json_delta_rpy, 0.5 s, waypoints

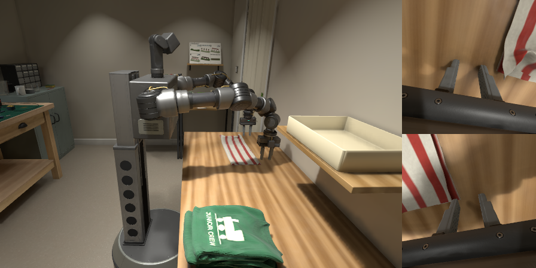R 634 -52 41, -4 0 -100, 100 6 -4, 34. L 613 382 19, 2 -6 -100, -100 -6 -1, 34. Base. Camera 278 -1145 566, 0 94 -34, 100 1 2

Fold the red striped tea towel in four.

{"right": {"position": {"x": -1.5, "y": -4.8, "z": 22.4}, "rotation": {"roll": 0.0, "pitch": 0.1, "yaw": 0.0}}, "left": {"position": {"x": 17.2, "y": 2.4, "z": -0.3}, "rotation": {"roll": 0.1, "pitch": -2.1, "yaw": 0.0}}}
